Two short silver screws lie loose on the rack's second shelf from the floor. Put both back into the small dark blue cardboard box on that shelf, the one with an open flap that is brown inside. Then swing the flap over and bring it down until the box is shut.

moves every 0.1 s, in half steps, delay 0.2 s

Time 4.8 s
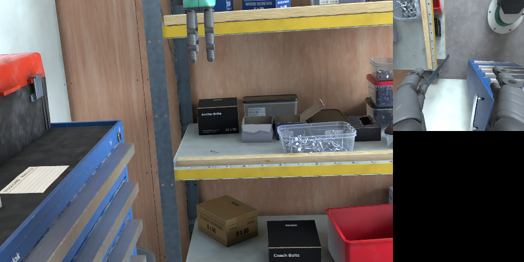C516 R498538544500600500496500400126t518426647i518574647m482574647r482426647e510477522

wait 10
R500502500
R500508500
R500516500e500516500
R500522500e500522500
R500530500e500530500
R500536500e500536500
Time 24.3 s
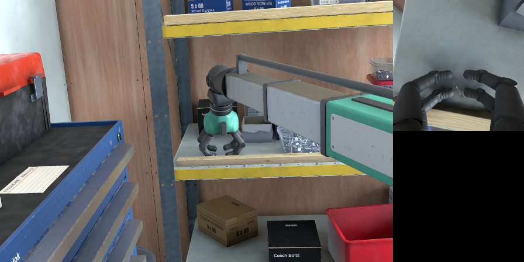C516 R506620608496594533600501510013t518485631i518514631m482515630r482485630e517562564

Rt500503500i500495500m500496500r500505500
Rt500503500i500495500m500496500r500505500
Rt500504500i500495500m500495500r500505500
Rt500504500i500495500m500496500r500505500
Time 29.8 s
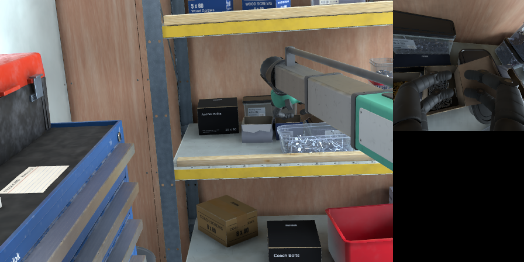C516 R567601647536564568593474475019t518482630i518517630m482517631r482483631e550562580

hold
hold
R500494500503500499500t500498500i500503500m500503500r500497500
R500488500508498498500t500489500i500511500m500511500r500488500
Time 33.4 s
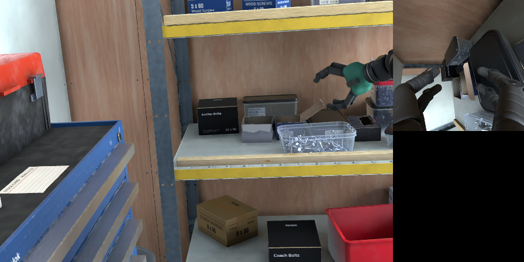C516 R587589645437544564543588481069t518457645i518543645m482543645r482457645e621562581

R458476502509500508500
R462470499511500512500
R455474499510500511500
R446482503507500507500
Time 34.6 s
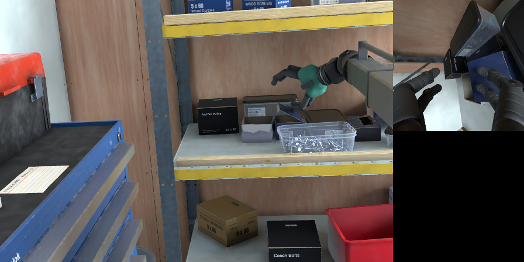C516 R557589648437544564543588481069t518457645i518543645m482543645r482457645e594562584

R494508501
hold
hold
hold
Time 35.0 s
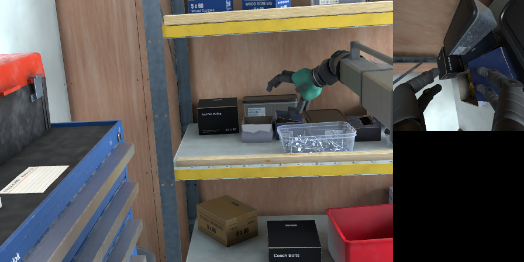C516 R555592649439549563546586478069t518457645i518543645m482543645r482457645e592562586

R497502501498500499500
R493506500
R490508501497502498500
R494508501497502498500
R496508502497500498500
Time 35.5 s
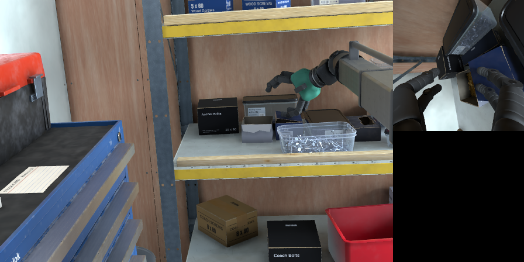C516 R554593649440551562547585476069t518457645i518543645m482543645r482457645e590562586

R499506502
R499506502499500497500
R500506500498500496500
R500506500
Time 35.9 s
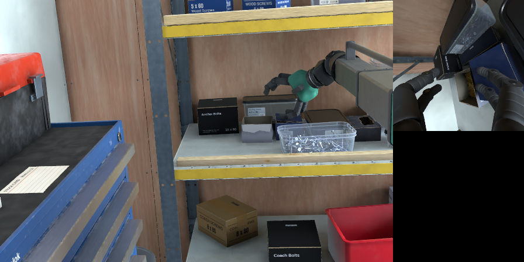C516 R554594649441553561548584475069t518457645i518543645m482542645r482457645e589562587

R500504500498500499500
R499504502498500499500
R499504502498500499500m500501500
R499506502498500499500
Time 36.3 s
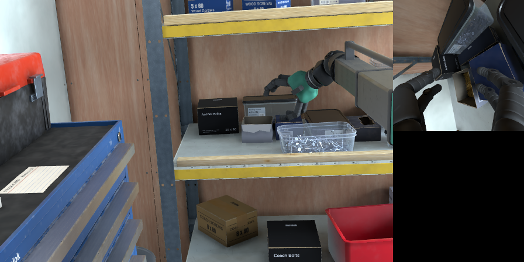C516 R554595649442555560550582473069t518457645i518543645m482542645r482457645e589562587

R496506502498500499500
R499500502502500501500m500505500
Rm500508500
Rm500509500
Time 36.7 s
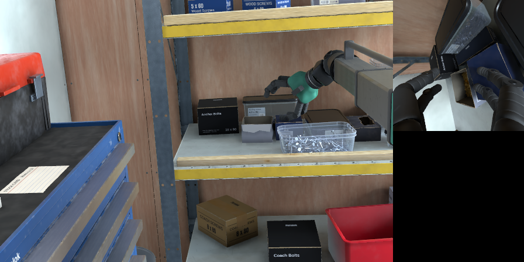C516 R554596649443557559551581472069t518457645i518543645m482537645r482457645e589562588

Rm500510500
R496498502m500511500
Rm500512500
R496494502505500503500m500513500
R498484499507500507500m500514500
R504472493511500512500m500514500
R509460487516500515500
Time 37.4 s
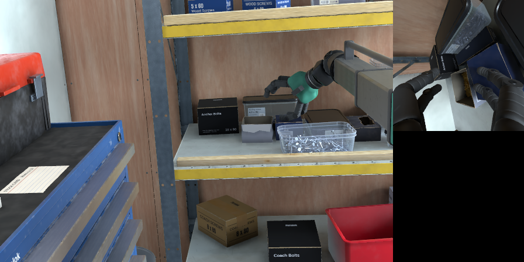C516 R554595649441554560549583474069t518457645i518543645m482543645r482457645e589562587

R513454473518500516500t500491501i500508502m500507501r500491501
R516454458518500516500t500483501i500517502m500510501r500483501
R515460443515500514500t500477501i500524501m500516501r500476501
R514470435511500512500t500479501i500523501m500518501r500478501
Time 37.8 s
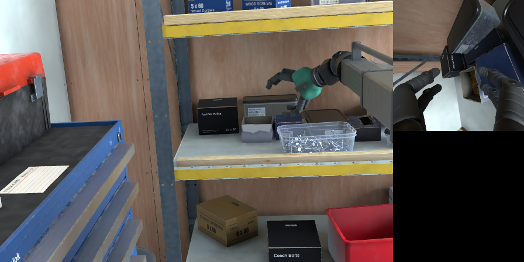C516 R556587645436541565541590483077t518453646i518546646m482554646r482453646e594562578

R512476429509500508500i500516500r500484500
R511482421507500507500t500493501
R508486422504500505500t500495499
R505492429503500502500t500497499r500499500
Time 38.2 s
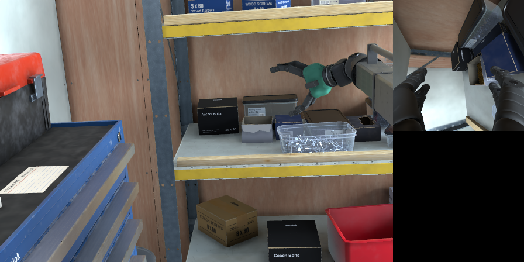C516 R559580630434530568533594491126t518429647i518573647m482574647r482428647e598562560

R503496447502500501500t500499499
R502498463
R501500479
hold
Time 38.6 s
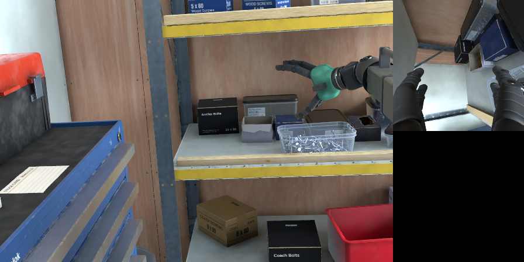C516 R560579616433527569531595492126t518426647i518574647m482574647r482426647e599562547

R500500500
hold
hold
hold
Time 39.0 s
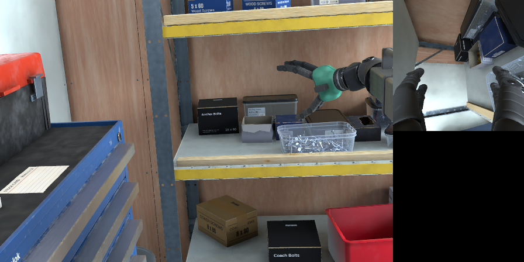C516 R560579614433527569531595493126t518426646i518574647m482574647r482426647e599562547

hold
R500500500500500500500
hold
hold
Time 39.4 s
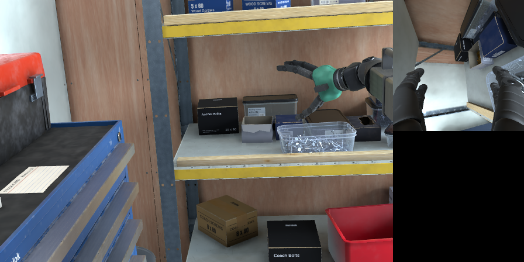C516 R560579614433527569531595492126t518426646i518574647m482574647r482426647e599562547

hold
hold
hold
hold
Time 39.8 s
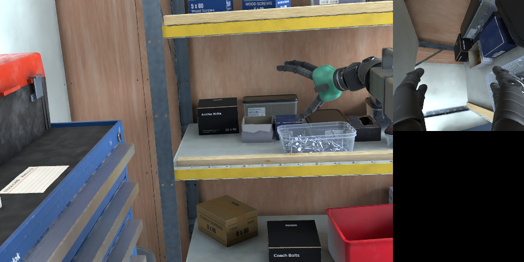C516 R560579614433527569531595493126t518426646i518574647m482574647r482426647e599562547

done
